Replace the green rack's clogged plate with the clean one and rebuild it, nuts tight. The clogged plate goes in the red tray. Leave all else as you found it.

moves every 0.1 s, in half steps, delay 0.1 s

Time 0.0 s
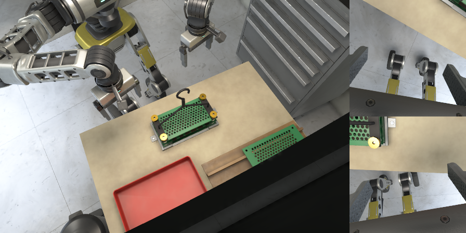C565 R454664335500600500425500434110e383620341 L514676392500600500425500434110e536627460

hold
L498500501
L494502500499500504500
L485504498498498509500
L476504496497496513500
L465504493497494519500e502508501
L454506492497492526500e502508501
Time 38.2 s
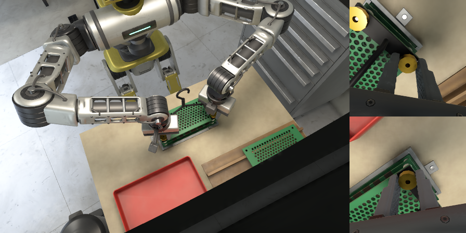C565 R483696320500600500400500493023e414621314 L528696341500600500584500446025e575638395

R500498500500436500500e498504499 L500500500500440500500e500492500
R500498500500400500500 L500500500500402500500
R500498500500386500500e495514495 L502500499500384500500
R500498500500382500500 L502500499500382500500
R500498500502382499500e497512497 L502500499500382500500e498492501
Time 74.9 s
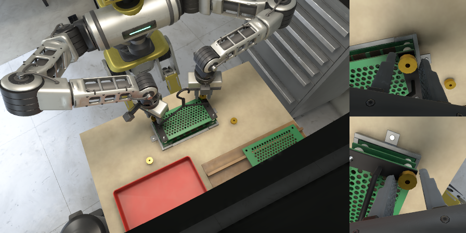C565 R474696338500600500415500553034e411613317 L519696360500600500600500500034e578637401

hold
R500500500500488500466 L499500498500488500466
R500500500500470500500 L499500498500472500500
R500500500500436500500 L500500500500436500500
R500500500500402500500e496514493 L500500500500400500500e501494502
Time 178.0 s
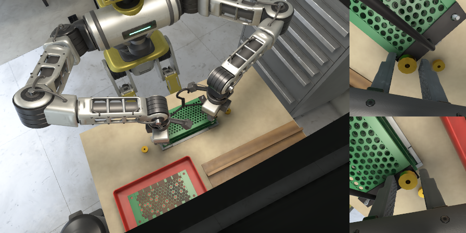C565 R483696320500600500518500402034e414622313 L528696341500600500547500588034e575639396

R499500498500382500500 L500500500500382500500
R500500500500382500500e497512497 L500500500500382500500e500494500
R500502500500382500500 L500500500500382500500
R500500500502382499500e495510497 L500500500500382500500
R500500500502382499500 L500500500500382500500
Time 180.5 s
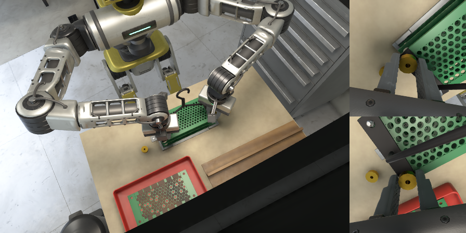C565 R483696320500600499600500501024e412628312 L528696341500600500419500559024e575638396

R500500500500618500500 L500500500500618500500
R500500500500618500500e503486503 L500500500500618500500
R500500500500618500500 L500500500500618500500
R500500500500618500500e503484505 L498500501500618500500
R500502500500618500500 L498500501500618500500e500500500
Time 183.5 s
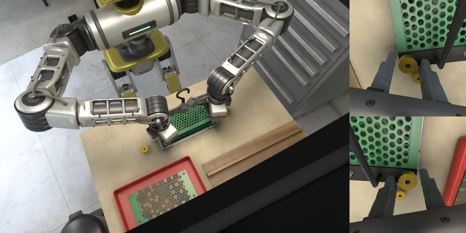C565 R483696320500600500575500434034e413625312 L528697341500600500481500598034e575639396

R500500500500382500500 L500500500500382500500
R500500500500382500500e495510497 L500500500500382500500
R500500500500382500500 L500500500500382500500
R500500500500382500500e498510499 L500500500500382500500e502496499
R500500500500382500500 L500500500501382502500
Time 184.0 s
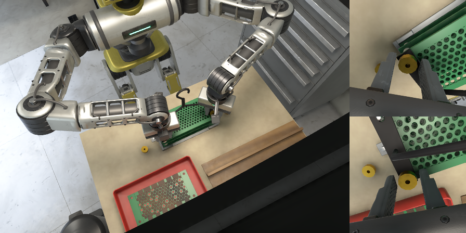C565 R483696320500600499592500539034e412629312 L528696341500600500403500526034e575638395

R500500500500382500500e498510499 L500500500501382502500e500492500
R500502500502382499500 L500500500500382500500
R500500500502392499500e498508499 L500500500500392500500
R500500500500432500500 L500500500500432500500
hold
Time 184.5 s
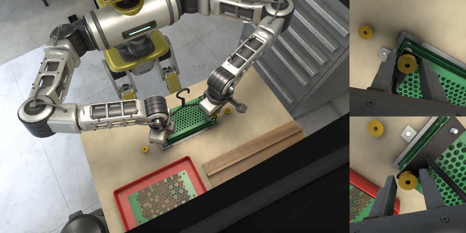C565 R483696320500600500513500599034e412632311 L528697341500600500429500430034e574636396

R500500500500496500500
L500500500500500500500
hold
R500500500500504500466 L500500500500502500466
R500500500500512500500 L500500500500510500500
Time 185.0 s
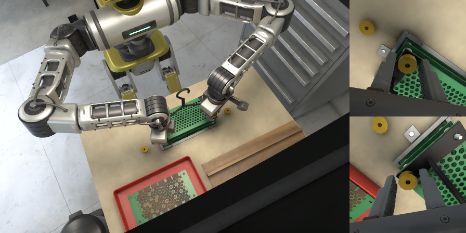C565 R483696320500600500508500600033e412632311 L528696341500600500432500427033e574636396

R500500500500528500500 L498500501500524500500
R500500500500566500500 L499500502500562500500
R500500500500600500500e502488501 L499500502500600500500e498500501
R500500500500614500500 L500500500500616500500
R500500500500618500500 L500500500500618500500
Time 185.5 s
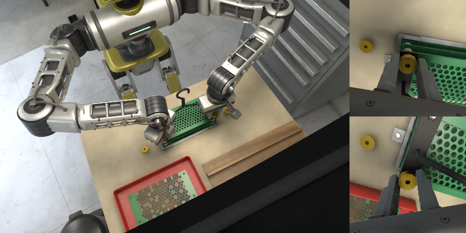C565 R483696320500600500562500579025e412631311 L528696341500600500403500474024e575637396

R500500500500618500500e505486503 L500500500500618500500e500502500
R500500500500618500500 L501500502500618500500
R500500500500618500500 L501500502500618500500
R500500500501618502500e503486503 L501500502500618500500
R500500500501618502500 L500500500500618500500e500500500
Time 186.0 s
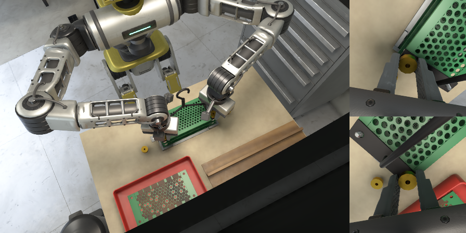C565 R483696320500600500598500479025e412628312 L528697341500600500434500576024e575638396

R500500500501618502500 L500500500500618500500
R500500500501618502500 L500500500500618500500
R500500500501618502500e505484505 L500500500500618500500e501502502
R500500500500618500500 L500500500500618500500
R500500500500618500500e503482505 L500500500500618500500
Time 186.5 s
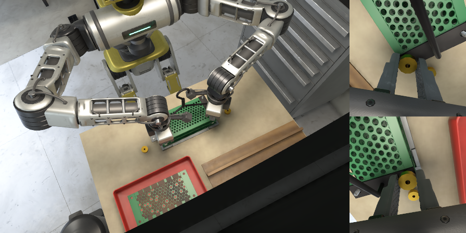C565 R483696320500600500524500403025e413624313 L528697341500600500539500592024e575639395

R500500500500618500500 L500502500500618500500
R500500500500618500500e506482507 L500502500500618500500e502500499
R500500500500618500500 L500502500500618500500
R500500500500618500500e504480507 L500502500500618500500
R500500500500618500500 L500502500500618500500
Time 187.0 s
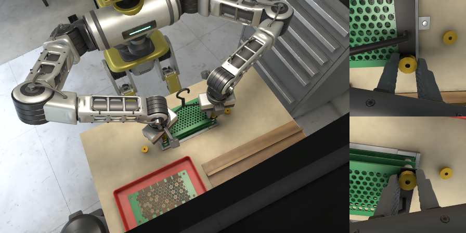C565 R483697320500600500423500436025e414619314 L528697341500600500600500505024e575640395

R501500502500610500500e508480508 L500502500500610500500
R501500502500568500500 L500502500500570500500
R501500502500524500500
hold
hold
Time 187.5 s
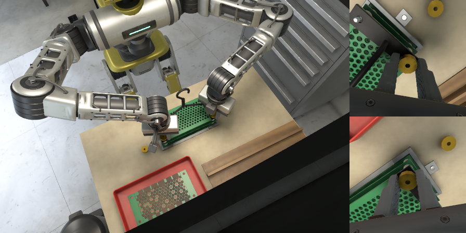C565 R483697320500600500400500495025e416615316 L528697341500600500583500444024e575640395

R500500500500488500510 L500500500500490500510
R500500500500470500500 L500500500500474500509
R500500500500434500500 L500500500500436500500e501492502
R500500500500400500500e497516495 L500500500500402500500
R500500500500384500500 L500500500500386500500
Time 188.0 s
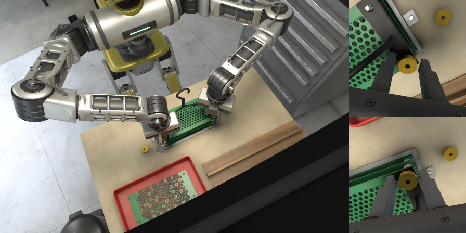C565 R483697320500600500408500460035e415617315 L528697341500600500597500476033e575640395

R500500500500382500500 L500500500500382500500
R500502500501382502500e498516494 L500500500500382500500
R500500500500382500500 L500500500500382500500
R500498500500382500500e497514495 L500500500500382500500
R498500499500382500500 L500500500500382500500
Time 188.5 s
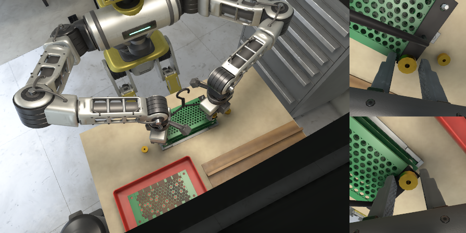C565 R483696320500600500496500400035e414622313 L528697341500600500565500576033e575639396

R502500499500382500500e499512496 L500500500500382500500e500492500
R500502500500382500500 L500500500500382500500
R500500500500382500500 L500500500500382500500
R500500500500382500500e498510499 L498500501500382500500e499496498
R500500500500382500500 L500500500500382500500
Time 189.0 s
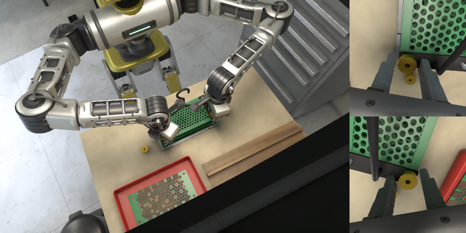C565 R483697320500600500588500453035e413627312 L528697341500600500460500592033e575639396

R500500500500382500500 L500500500500382500500
R500500500500382500500e497510497 L500500500500382500500e498494501
R500500500500384500500 L500500500501382502500
R500500500500382500500e498506499 L500500500501382502500
R500502500502382499500 L500500500500382500500
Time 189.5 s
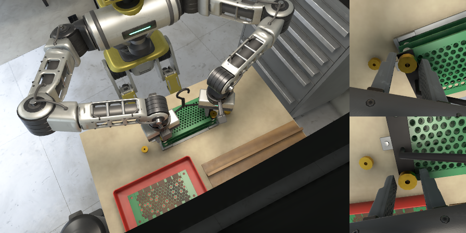C565 R483696320500600499581500558035e412630311 L527697341500600500400500504033e575637396

R500500500502382499500 L500500500500382500500e498490499
R500500500500390500500 L500500500500390500500
R500500500499432498500 L500500500500432500500
R500500500500476500500e498494501 L500500500500476500500
hold
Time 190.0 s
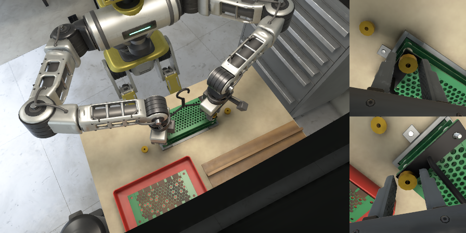C565 R483697320500600500509500600035e412633311 L528697341500600500432500427033e574636396

hold
R500502500500512500465 L500500500500512500466
R500502500500530500500 L499500498500526500500
R501500502500566500500 L502500499500562500500
R501500502500600500500e501490502 L502500499500598500500
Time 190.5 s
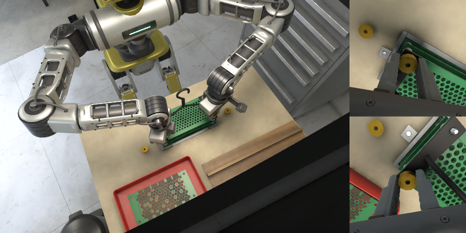C565 R483697320500600500525500597025e412632311 L527697341500600500422500438024e574636396

R500500500500614500500 L500500500500614500500
R500500500500618500500 L500500500500618500500e500498500
R500500500500618500500 L500500500500618500500
R500500500500618500500e505488503 L500500500500618500500
R500500500500618500500 L500500500500618500500
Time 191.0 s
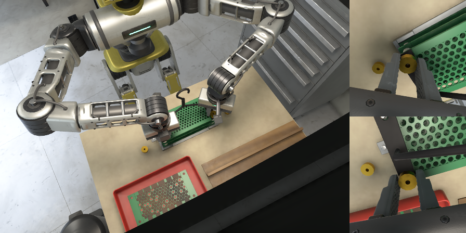C565 R483697320500600500597500523025e412629311 L528697341500600500408500540023e575637396

R500500500500618500500e503486503 L500500500500618500500
R500500500501618502500 L500500500500618500500
R500500500501618502500 L500500500500618500500e500500500
R500500500501618502500e505484505 L500500500500618500500
R500500500501618502500 L500500500500618500500
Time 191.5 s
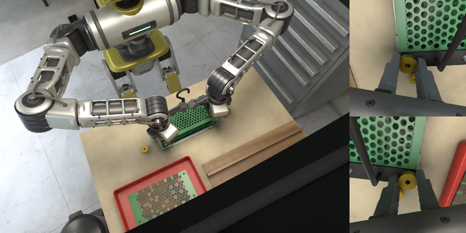C565 R483697320500600500564500423025e413626312 L528697341500600500495500600023e575639396

R500500500501618502500 L500500500500618500500
R500500500500618500500e505484505 L500500500500618500500e500500500
R501500502500618500500 L500500500500618500500
R501500502500618500500e506482507 L500500500500618500500
R501500502500618500500 L500500500498618501500
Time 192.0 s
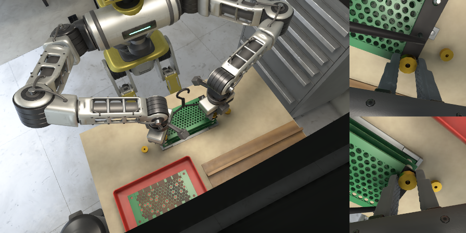C565 R483697320500600500459500409025e414622313 L528697341500600500588500548023e575639395

R501502502500618500500e506480507 L500500500498620501500e501500502
R500502500500618500500 L500500500500620500500
R500502500500610500500 L500500500500610500500
R501500502500568500500e506486507 L500500500500568500500
R501500502500524500500 L500500500500524500500
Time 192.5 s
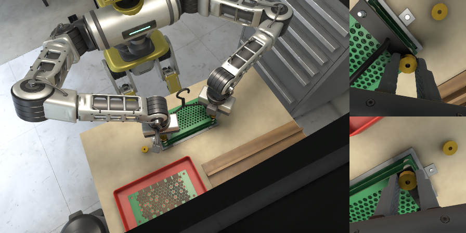C565 R483697320500600500401500490025e415617315 L528697341500600500585500448023e575640395

hold
hold
R500500500500494500510 L500500500500494500511
R500500500500482500500 L500500500500480500500
R500500500500444500500 L500500500500444500500e500496500
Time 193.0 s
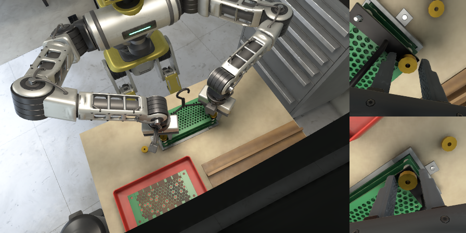C565 R483697320500600500400500491035e415616316 L528697341500600500585500447034e575641395

R500500500500406500500 L500500500500406500500
R500500500500390500500 L500500500500388500500e501490502
R500502500500388500500e497518495 L500502500500386500500
R500500500500388500500 L500500500500386500500
R500500500500388500500 L500498500500386500500
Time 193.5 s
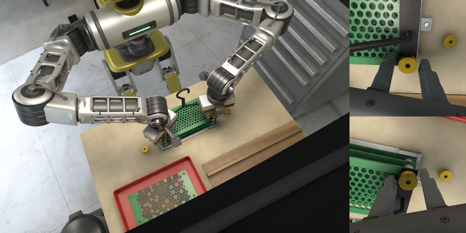C565 R483697320500600500445500416035e414620314 L528697341500600500594500535034e575639396

R499500498500388500500e499514496 L500500500500384500500
R499500498500388500500 L500500500500384500500
R500498500500386500500e497510497 L500500500500386500500
R500500500500386500500 L500500500500386500500
R500500500500388500500 L500500500500386500500e501490502
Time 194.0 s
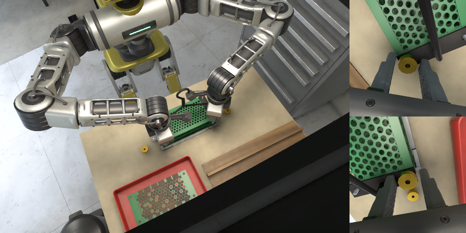C565 R483697320500600500547500412035e413625313 L528697341500600500512500599034e575639395

R500502500500388500500e499510498 L500500500500386500500
R500500500500388500500 L500500500500384500500
R500500500500388500500 L500500500500384500500
R500500500499388498500e495510497 L500500500500386500500
R500500500500386500500 L500500500501386502500
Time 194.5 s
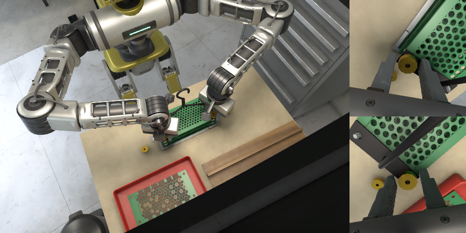C565 R483697320500600500600500498035e413629312 L528697341500600500418500557034e575638395

R500500500500386500500e499508498 L500500500501384502500e501494502
R502502499500388500500 L500500500500384500500
R500500500500388500500e498508499 L500500500500386500500
R498500501500396500500 L500500500500394500500
R500498500500434500500 L500500500500434500500
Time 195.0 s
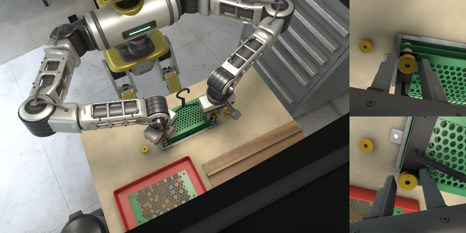C565 R483697320500600499550501586035e412631311 L528697341500600500411500454034e575637396

L500500500500476500500
hold
hold
R500502500502506499465 L500500500500508500466
R500500500502518499500 L500500500500520500500
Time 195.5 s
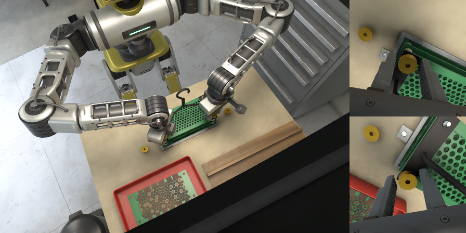C565 R483697320500600500534500594035e412632311 L528697341500600500421500438029e575637396

R500500500500556500500e501490502 L500500500500556500500e500496500
R500500500498592501500 L500500500500594500500
R500500500500608500500 L500500500500612500500
R500500500500612500500e502488501 L500500500500614500500e498502501
R500500500500612500500 L500500500500614500500
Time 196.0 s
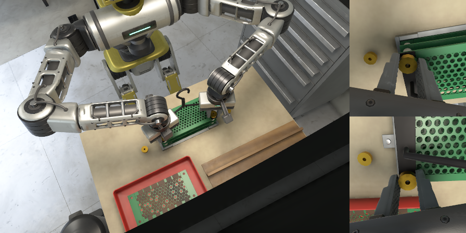C565 R483697320500600500587500549024e412631311 L528697341500600500400500507024e575638396

R500500500500612500500 L500500500500614500500
R500500500500612500500e503486503 L500500500500614500500e500502500
R500500500500612500500 L500500500500616500500
R500500500500612500500 L500500500500616500500
R500500500500612500500e505486503 L500500500500614500500e498502501
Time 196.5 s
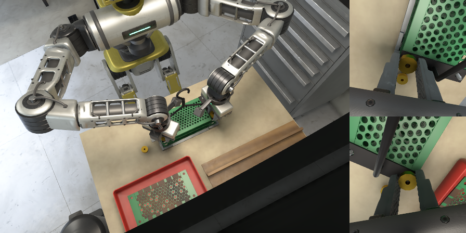C565 R483697320500600500586500448024e412627312 L528697341500600500459500591024e575638395

R500500500500612500500 L500500500500614500500
R500500500500612500500 L500500500500616500500
R500500500500612500500e505484505 L500500500500616500500e501500502
R500500500500612500500 L500500500500614500500
R500500500500614500500 L500500500500616500500
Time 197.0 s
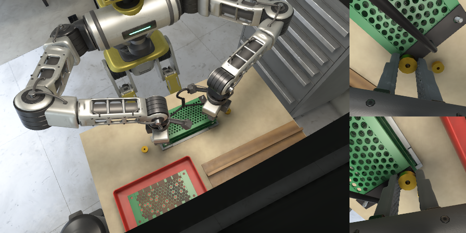C565 R483697320500600500497500400024e413624313 L528697341500600500561500579024e575639395

R500500500500606500500e506482507 L500500500500610500500
R500500500500568500500 L500500500498568501500
L501500502500524500500
hold
L501500502500502500500
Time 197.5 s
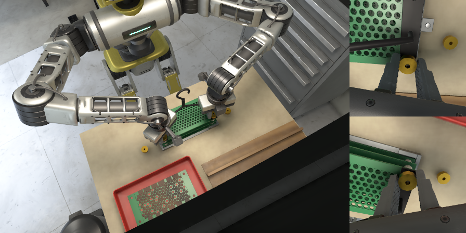C565 R483697320500600499441500419025e414621314 L528697341500600500596500529023e575640395

R500500500500502500510
hold
hold
hold
R501496502500498500500 L501500502500508500500
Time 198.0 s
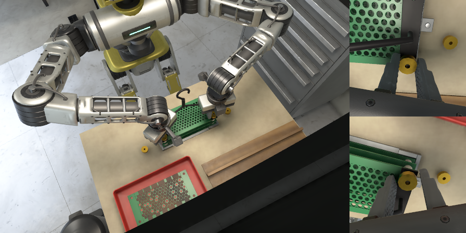C565 R483697320500600500440500420035e414621314 L528697341500600500596500528023e575640396

R501480502500486500500 L500500500500546500500e500496500
R500460500500470500500 L501500502500580500500
R498440499500452500500 L499500502500560500500
R491436496500436500500 L498500501500524500500
R468476490500426500500 L500500500500508500500
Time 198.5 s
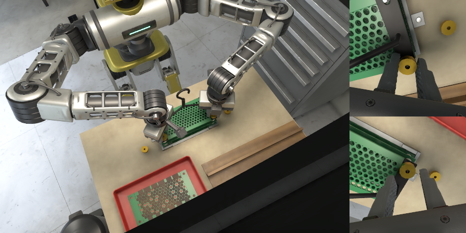C565 R483687320500600500465500406035e412618315 L528697341500600500600500491024e575640396

R446528484501424502500e448524493
R432562479501426502500e442536493
R432572479500430500500e436542494
R446562485500446500500
R462542491500464500500
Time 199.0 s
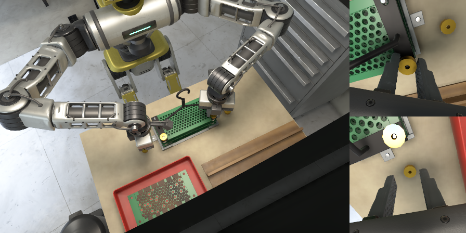C565 R467698315500600500531500405035e398625313 L528697341500600500599500489024e575640396

R482520495500482500500
R493506498 L498500501
hold
R500500500
R500500500500500500500 L498500501500502500510
hold
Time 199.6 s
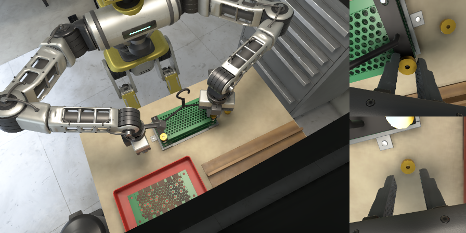C565 R464702314500600500542500409035e394628313 L528697341500600500599500489024e575640396

hold
hold
L502498499500496500500
L502484499500482500500
L502470499500462500500
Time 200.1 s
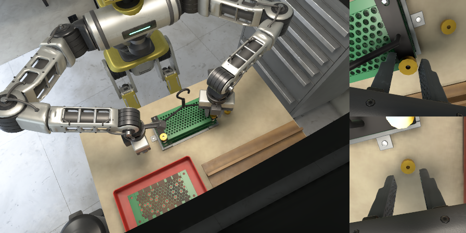C565 R464702314500600500542500409035e394628313 L528697341500600500600500491034e575640396

L507458504500434500500e502476508
L516454512500410500500e507472519
L530466521500398500500e513476532
L543484528502396499500
L549496535501396502500
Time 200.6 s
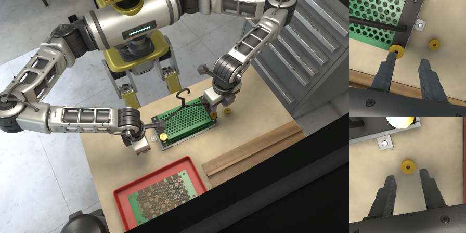C565 R464702314500600500542500409035e394628313 L533687344500600500579500561034e577635400

L549506535500394500500
L543522530500394500500
L533536522500398500500e512510536
L518550512502404499500e507510519
L507556504502416499500
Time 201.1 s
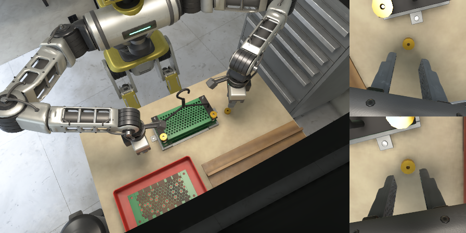C565 R464701314500600500542500409035e394628313 L544692352500600500493500600034e582637413

L502548501500444500500
L500532500500472500500
L498516501
hold
L500500500
